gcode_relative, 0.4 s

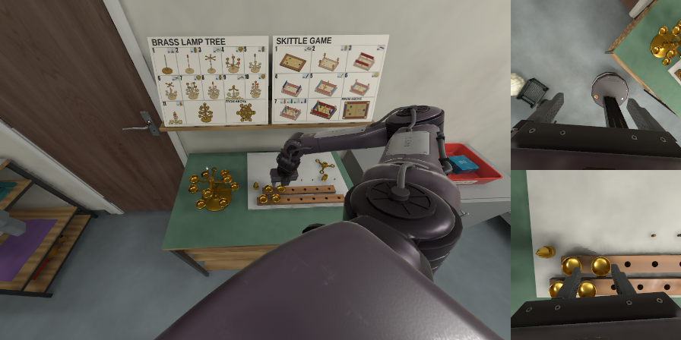R 408 -436 89, 18 -11 -98, -53 -85 0, 52. L 416 231 503, 0 0 -100, 0 -100 0, 110. Base. Head -39 50. Camera 115 -50 752, 50 -40 -77, -62 -78 0

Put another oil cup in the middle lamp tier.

T1 G91 G1 X-3.7 Y-8.6 Z-7.7 A0.4 B0.3 C-1.0 S52.1
T2 G91 G1 X0.1 Y0.1 Z0.0
